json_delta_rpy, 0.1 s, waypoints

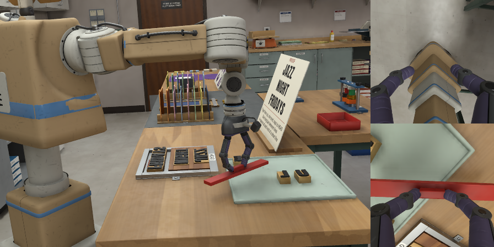R 314 -472 73, 1 -2 -100, -96 27 -1, 33, tips 0 -25 145, 0 24 145. L 299 298 117, 0 1 -100, 71 -70 0, 56, tips 0 37 146, 0 -36 147. Base. Camera -591 -1007 467, 76 60 -25, 61 -79 -6

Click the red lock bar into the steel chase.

{"right": {"position": {"x": 14.2, "y": 88.3, "z": 0.4}, "rotation": {"roll": 0.6, "pitch": 0.4, "yaw": 12.7}, "grip": 0.15, "thumb": {"thumb_x": 0.0, "thumb_y": 30.3, "thumb_z": -13.7}, "index": {"index_x": 0.0, "index_y": -42.2, "index_z": -22.0}}, "left": {"position": {"x": 0.1, "y": 0.1, "z": 0.5}, "rotation": {"roll": -0.3, "pitch": 0.0, "yaw": -0.1}, "thumb": {"thumb_x": 0.0, "thumb_y": -0.1, "thumb_z": 0.4}, "index": {"index_x": 0.0, "index_y": -0.3, "index_z": 0.0}}, "base": {"forward": -0.2, "left": 0.0, "turn_left": 0.0}}
